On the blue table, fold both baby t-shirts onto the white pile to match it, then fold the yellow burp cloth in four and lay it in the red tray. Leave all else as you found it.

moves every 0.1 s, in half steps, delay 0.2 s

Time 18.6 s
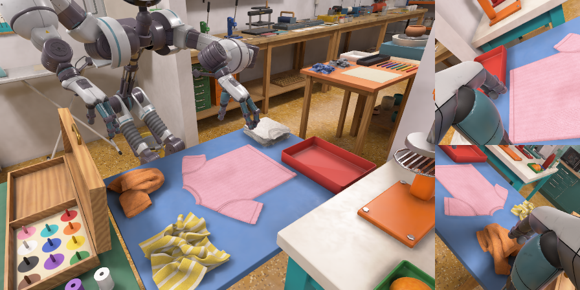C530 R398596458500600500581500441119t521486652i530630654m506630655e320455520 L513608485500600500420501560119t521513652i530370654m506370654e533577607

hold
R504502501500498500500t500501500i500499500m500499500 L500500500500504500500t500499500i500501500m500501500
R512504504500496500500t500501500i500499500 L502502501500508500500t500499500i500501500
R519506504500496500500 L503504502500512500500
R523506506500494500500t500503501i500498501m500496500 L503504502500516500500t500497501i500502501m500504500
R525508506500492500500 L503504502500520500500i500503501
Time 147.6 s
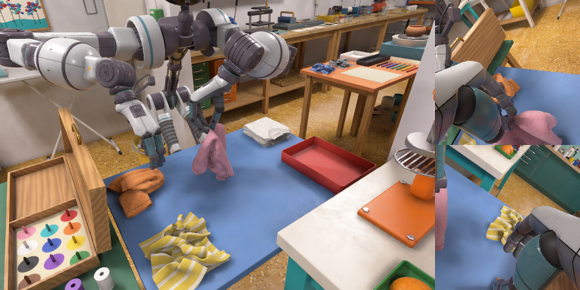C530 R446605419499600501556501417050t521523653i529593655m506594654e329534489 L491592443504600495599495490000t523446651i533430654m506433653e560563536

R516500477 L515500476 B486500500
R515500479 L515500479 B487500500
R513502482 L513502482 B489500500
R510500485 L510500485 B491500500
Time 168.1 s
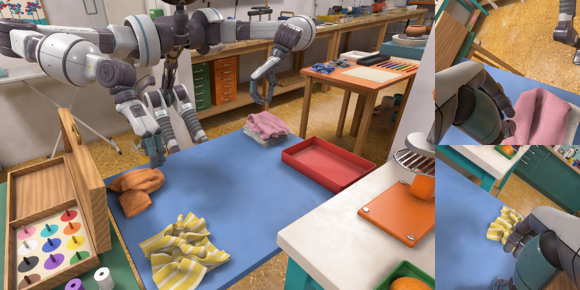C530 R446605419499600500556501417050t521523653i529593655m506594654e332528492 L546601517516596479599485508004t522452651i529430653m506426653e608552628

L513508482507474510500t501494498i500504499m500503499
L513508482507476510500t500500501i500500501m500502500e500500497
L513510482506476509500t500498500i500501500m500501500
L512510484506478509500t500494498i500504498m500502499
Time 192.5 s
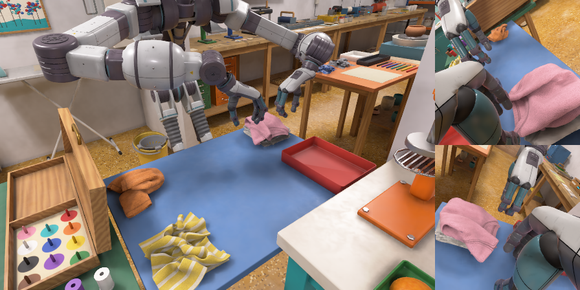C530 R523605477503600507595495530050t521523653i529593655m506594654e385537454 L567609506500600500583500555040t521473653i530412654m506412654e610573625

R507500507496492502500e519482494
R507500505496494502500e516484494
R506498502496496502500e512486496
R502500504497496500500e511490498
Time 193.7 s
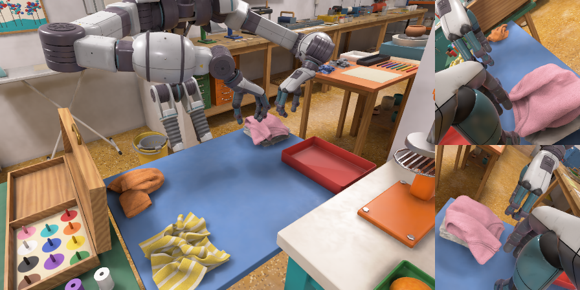C530 R526605480500600500592500538050t521523653i529593655m506594654e392530452 L567609505500600500583500555040t521473653i530412654m506412654e610572625

R505504506500518500500 L496502499
R505504506500520500500
R505506506500522500500 L497504498i500501500
R507506507500524500500e503498500 L498504499m500501500
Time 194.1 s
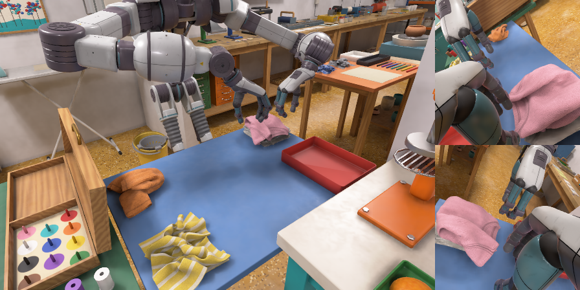C530 R527605481500600500596500528050t521523653i529593655m506594654e392530452 L567609505500600500583500555039t521472653i530412654m506412654e610573625

R507508507500524500500 L497506500
R507510507498526499500 L497506500m499500500
R506514509498526499500 L496508499t500499500m500501500
R507514507500528500500t500499500i500501500 L496506499
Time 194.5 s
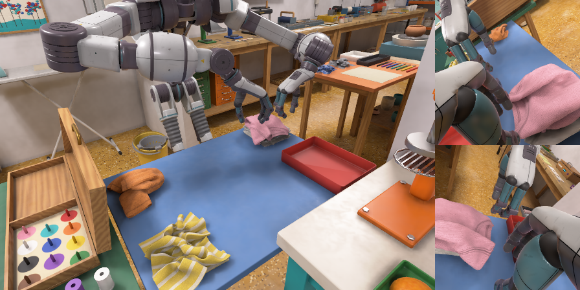C530 R529607482500600500600500509050t521523653i529593655m506594654e393530452 L566610505500600500583500555038t521472653i530413654m506413654e609573625

R507516507500528500500 L496508499t500496500i500502500
R507518510500528500500 L496510499t500499500i500501500
R509520509498530499500 L496510499t500497500i500502500m500501500
R508520506498530499500 L497510500t500501500i500499500m500501500
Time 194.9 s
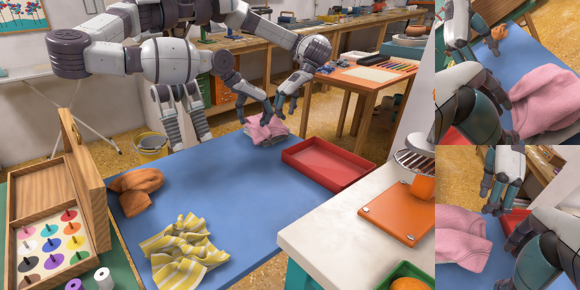C530 R530610484500600501599500488051t521522653i530594655m506594654e395535452 L565611505500600500583500555035t521470653i530414654m506414654e609574625

R507522507497530500500e523526499 L497512500i500500501
R507522507499530502500 L497512500t500501500i500500501e500500503
R507522507500530500500 L497512500i500501500
R508522506498530499500 L498508499
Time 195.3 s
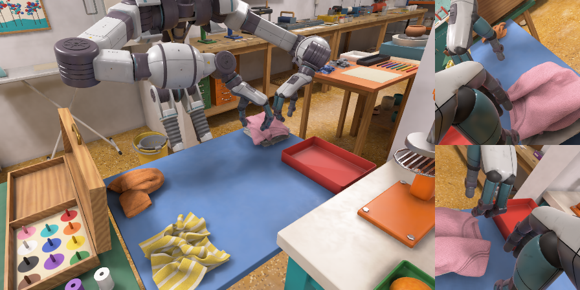C530 R532614486500600501594500466051t521522653i530594655m506594654e398541452 L564614505500600500583500555035t521470653i530414655m506415654e609575625

R507528507499528502500 L496514499
R507526507499528502500 L496512499
R507528505499528502500 L497514500
R505532506497526500500 L496516502
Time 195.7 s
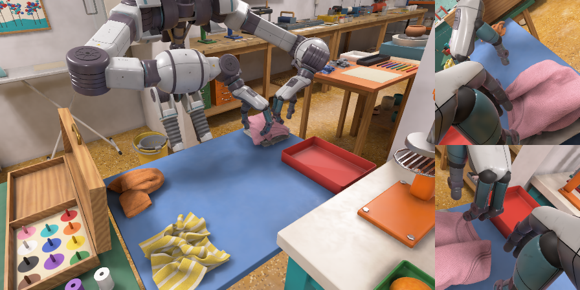C530 R534619487500600501585500447051t521522653i530594655m506594654e404548453 L564616505500600500583500555034t521470653i530415655m506415654e608575625

R505534503497524500500 L497516500
R504536505500524500500e529530508 L497516500
R505536503500522500500 L497516500
R504534505499520502500 L497516500
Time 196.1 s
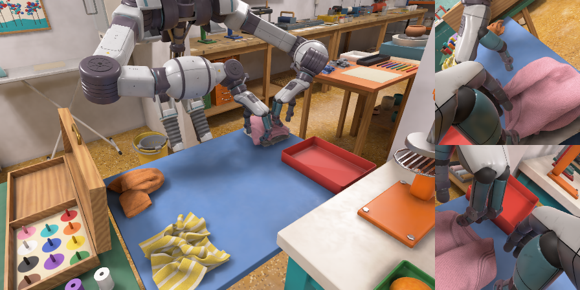C530 R535625488500600501574500433051t521522653i530594655m506594654e410556455 L563619505500600500583500555034t521470653i530415655m506415654e608576625

R505530503499518502500 L499512502
R505528503500516500500 L499512502
R503526502498514499500 L499512502
R502520501497512500500 L497510500
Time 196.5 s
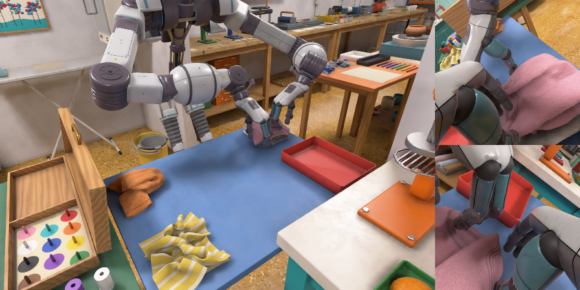C530 R536633489500600501562501421051t521522653i530594655m506594654e415562457 L563622505500600500583500555034t521470653i530415655m506415654e607578626

R502512501
R500504500500502500500
hold
R500500500
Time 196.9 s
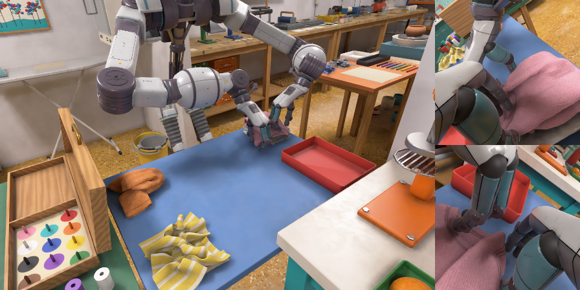C530 R536636489500600500556500417051t521522653i530594655m506594654e418566458 L562624505500600500583500555034t521470653i530415655m506415654e607578626

hold
hold
R502500501t500501500i500499500 L500504500
R502502504i500498500m500498500e508496499 L500506500
R504502505t500503500m500499500 L499506502
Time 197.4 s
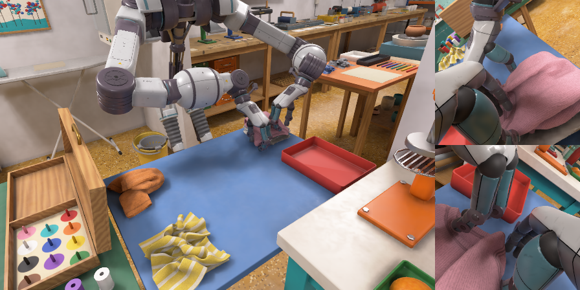C530 R536636489500600500556500417051t521522653i530594655m506594654e417566458 L562624505500600500583500555034t521470653i530415655m506415654e607578626

R504502505t501509499i500494499m500497499 L499506502
R504502505499502502500t500502500i500499500m500499500 L499506502
R502502504t500506500i500495500m500497500 L499506502
Rt500497501i500502501m500500501 L500504500
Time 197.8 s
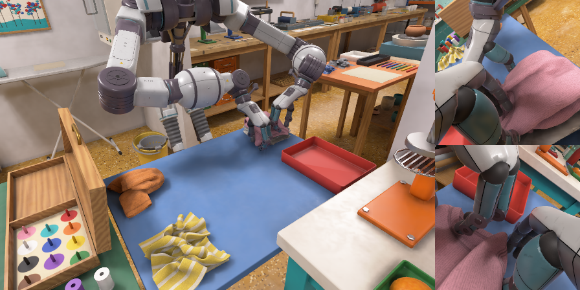C530 R537637490500600500556500417043t522527653i529590654m506592654e419566458 L562626506500600500583500555034t521470653i530415655m506415654e607579626

hold
Rt500495500m500501500
hold
Rt500498500
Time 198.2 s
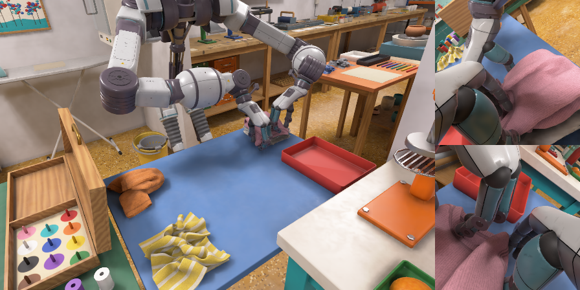C530 R537637491500600500555500417044t521526653i529591655m506591655e420566458 L562626506500600500583500555034t521470653i530415655m506415654e606579627

Rt500501500i500498499m500499500
hold
Rt501509499i500494499m500498499
Rt500502500i500499500m500498500
Rt500505500i500498500m500498500
Rt500498501i500502501m500501501
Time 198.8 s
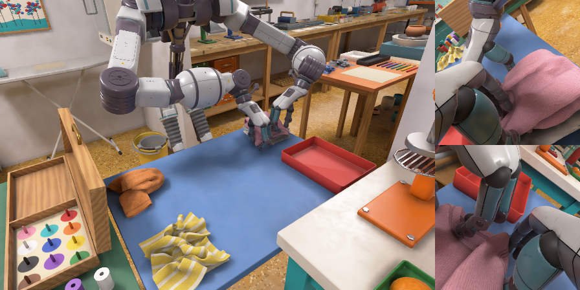C530 R537637491500600500555500417043t521526653i529588654m506590654e420566458 L562626506500600500583500555034t521470653i530415655m506415654e606579627

Rt500501500i500499500m500498500
Rt501509498i500494499m500496499
Rt500501500i501500500m500499500
Rt500501500i500498500m500498500
Rt500502500i500499500
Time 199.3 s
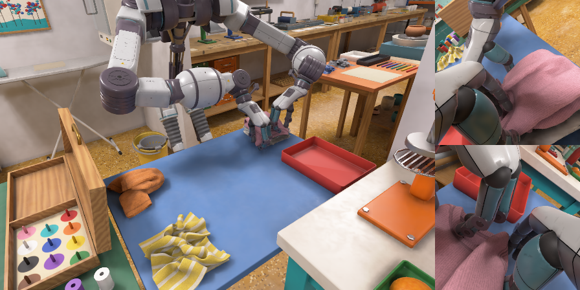C530 R537637491500600500555500417039t521529653i529587654m506589654e420566458 L562626506500600500583500555034t521470653i530415655m506415654e606579627

Rt500498500i500501500m500500501
Rt500499500i500501500m500501500
Rt501508499i500495499m500497499
Rt500500501i500499501m500498500
Rt500504500i500498500m500497500
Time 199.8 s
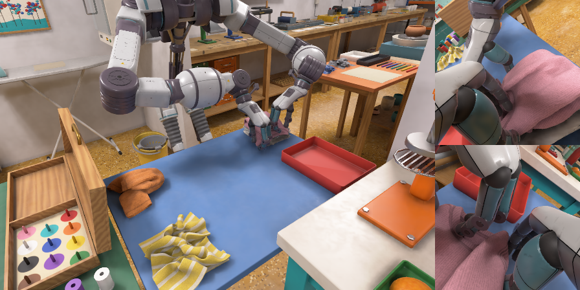C530 R537637491500600500555500417034t521531653i530586654m506587655e420566458 L562626506500600500583500555034t521470653i530415655m506415654e606579627

Rt499497501i500502501m500500501
Rt500499500i500499500
Rt501508498i500494499m500497499
Rt500502500i500498500m500497500
Rt500503500i500498500
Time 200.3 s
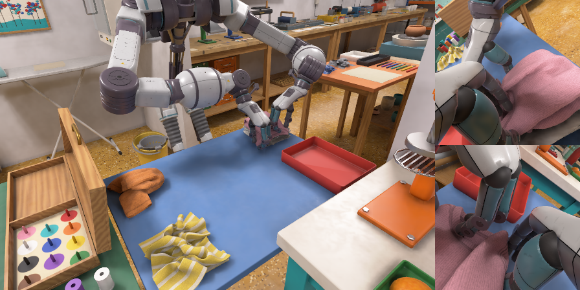C530 R537637491500600500555500417029t521534653i530583655m506584655e420566458 L562626506500600500583500555034t521470653i530415655m506415654e606579627

Rt501513497i500492498m500495499
Rt503526491i500483494m500491496
Rt503531488i500480492m500489495
Rt502521491i500486495m500491497
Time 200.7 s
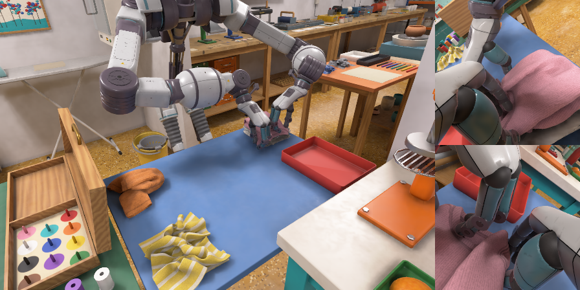C530 R537637491500600500555500417013t522544651i530575653m506579654e420566458 L562626506500600500583500555034t521470653i530415655m506415654e606579627

Rt502519492i499486495
Rt503519492i499484495m500497500
Rt503520492i499483494m500497500
Rt504521491i499481493m500496499
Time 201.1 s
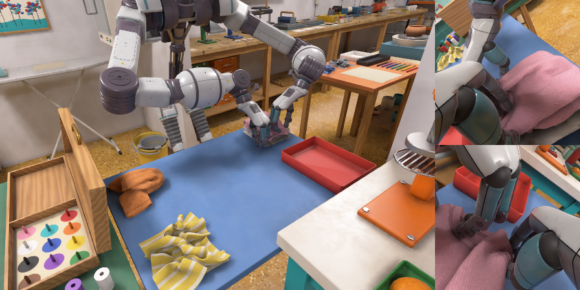C530 R537637491500600500555500417000t522554648i530572652m506569650e420566458 L562626506500600500583500555034t521470653i530415655m506415654e606579627

Rt504522490m500496499
Rt504522490i500479492m500496499
hold
Rt504523490i500479492
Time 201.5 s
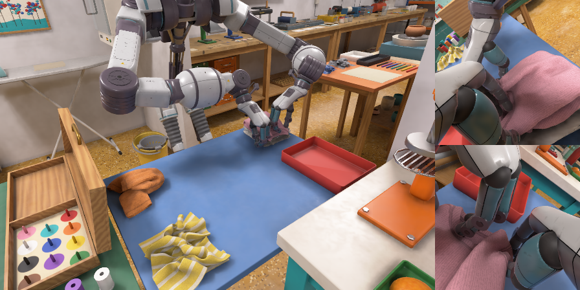C530 R537637491500600500555500417000t521554649i528572653m506566650e420566458 L562626506500600500583500555034t521470653i530415655m506415654e606579627

Rm501498500
Rt503516494i497483494m500500501
Rt503510497i499486496m500501502
Rt503506499i499489497m500502502
